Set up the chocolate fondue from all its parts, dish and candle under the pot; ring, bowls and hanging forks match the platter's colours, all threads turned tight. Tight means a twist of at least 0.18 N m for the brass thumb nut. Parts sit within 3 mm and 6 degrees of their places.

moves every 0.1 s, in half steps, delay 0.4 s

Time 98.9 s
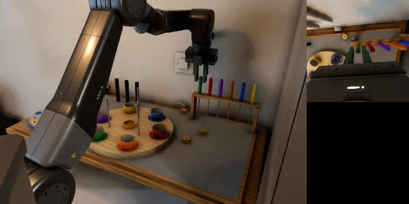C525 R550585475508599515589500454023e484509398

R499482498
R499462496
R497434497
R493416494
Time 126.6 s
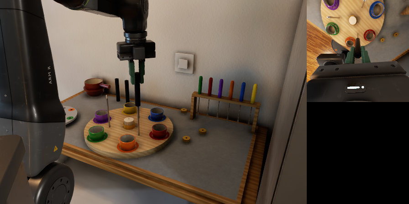C525 R491571435500600499595500531017e451483357

hold
R499512498
R499530498
R499552498
R499568498
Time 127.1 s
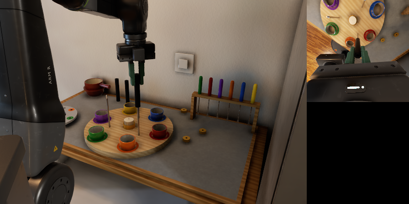C525 R491572435500600500595500531017e451483357

R497580499
R497580499
R499570498
R499554498
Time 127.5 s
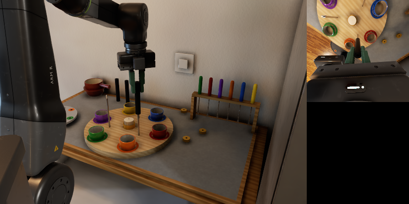C525 R491583435500600500595500531017e452484361

R499534498
R499520498
hold
hold
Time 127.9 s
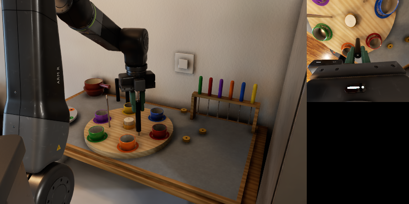C525 R491598435500600500595500531017e454486367

R499504498500500500510
hold
hold
hold
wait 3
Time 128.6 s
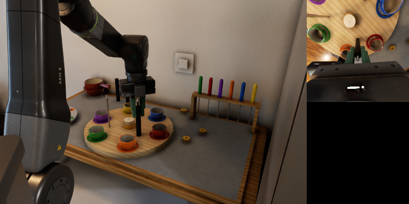C525 R491601435500600500595500531017e455487370

hold
R497482499500500500507
R498464501
R497444508
R494434517
